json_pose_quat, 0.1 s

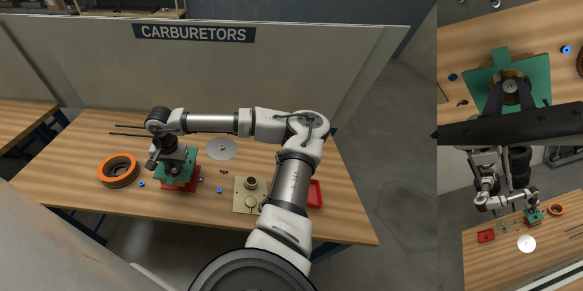R 511 341 109, 0 1 -100, -33 94 1, 25. Base. Head 26 47. Camera 242 35 640, 61 30 -73, 44 -90 0
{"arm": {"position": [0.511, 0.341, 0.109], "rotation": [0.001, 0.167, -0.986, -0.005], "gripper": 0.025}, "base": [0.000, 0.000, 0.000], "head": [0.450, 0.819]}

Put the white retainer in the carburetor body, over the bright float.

{"arm": {"position": [0.511, 0.341, 0.108], "gripper": 0.035}, "head": [0.453, 0.819]}
